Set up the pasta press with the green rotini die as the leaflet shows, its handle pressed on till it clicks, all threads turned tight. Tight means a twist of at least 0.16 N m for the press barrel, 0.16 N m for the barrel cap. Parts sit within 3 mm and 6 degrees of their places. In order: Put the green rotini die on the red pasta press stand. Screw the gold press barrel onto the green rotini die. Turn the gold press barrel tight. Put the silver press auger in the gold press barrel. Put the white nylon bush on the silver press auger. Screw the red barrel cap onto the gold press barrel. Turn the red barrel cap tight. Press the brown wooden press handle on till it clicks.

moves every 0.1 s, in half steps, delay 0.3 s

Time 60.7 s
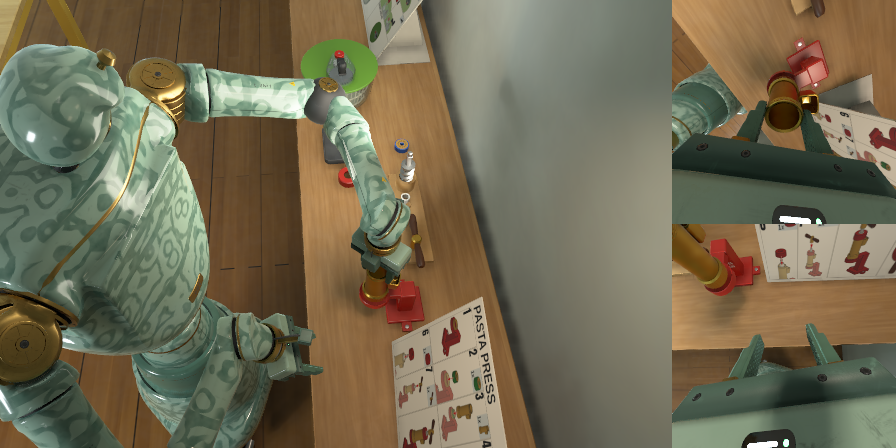C559 R492761329556582513523500403060e429726257 L523754370500600500568500426048e495697437

L497498501502602501500
L497498501502602501500
L497498501502602501500
L497498501502602501500
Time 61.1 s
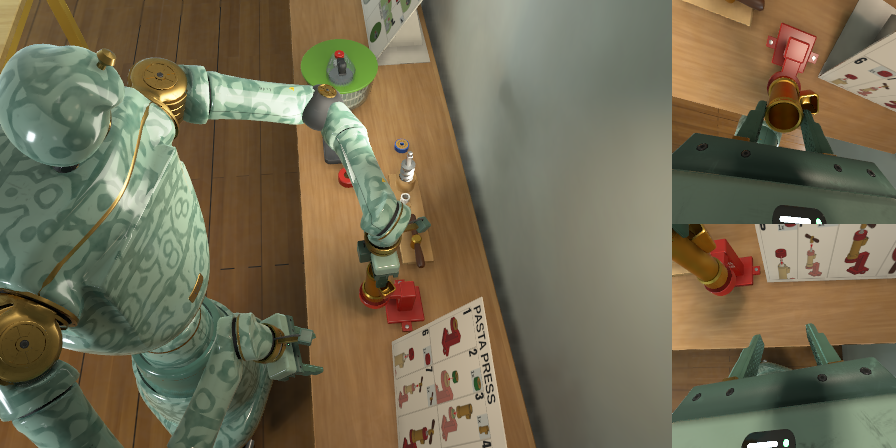C559 R492761329556582513523500403060e429726257 L523754370500600500497500400048e494701436

L497498501502604501500
L497498503502602501500
L497498503502602501500
L497498503502596501500
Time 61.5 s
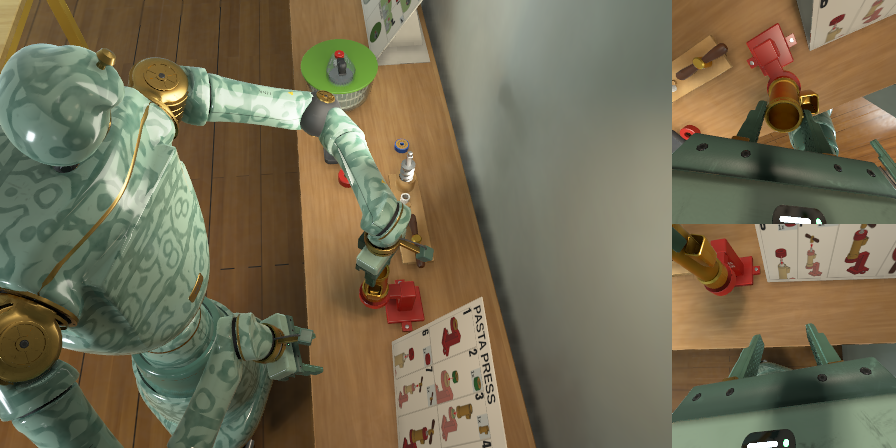C559 R492761329556582513523500403060e429726257 L523754370500600500428500430048e493705435

L497498501500582500500
L497498501500556500500
L497498501500526500500
hold
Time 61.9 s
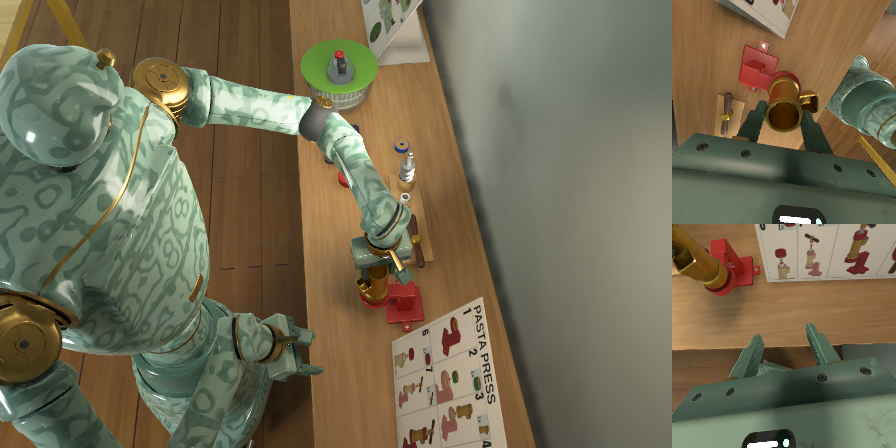C559 R492761329556582513523500403060e429726257 L523754370500600500400500493048e492707435

hold
L497498503500498500511
hold
L499498502
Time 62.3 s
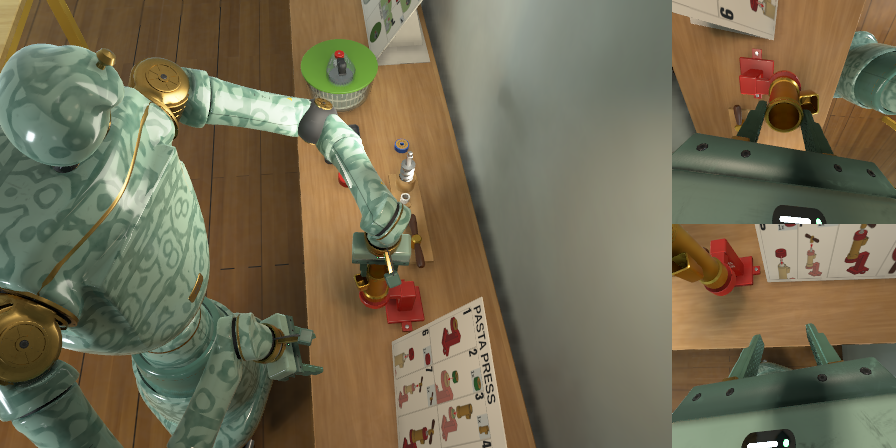C559 R492761329556582513523500403060e429726257 L523754370500600500400500505048e492708434

hold
L500498500500496500500
L498498499500472500500
L498498499500442500500
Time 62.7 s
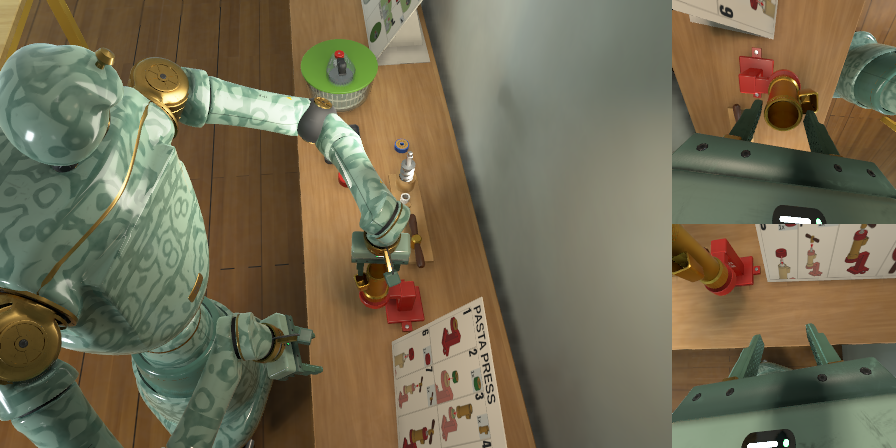C559 R492761329556582513523500403060e429726257 L523754370500600500400500504059e492708435

L500500500500418500500
L500500500500404500500
L500498500500398500500
L497498501500396500500
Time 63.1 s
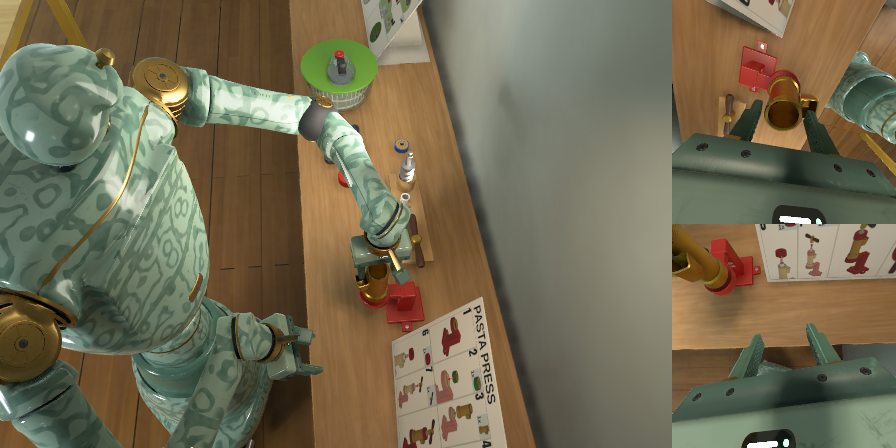C559 R492761329556582513523500403060e429726257 L523754370500600500406500467059e492706435

L497498501500396500500e504490501
L500498500500398500500
L500500500500398500500
L500500500501396498500
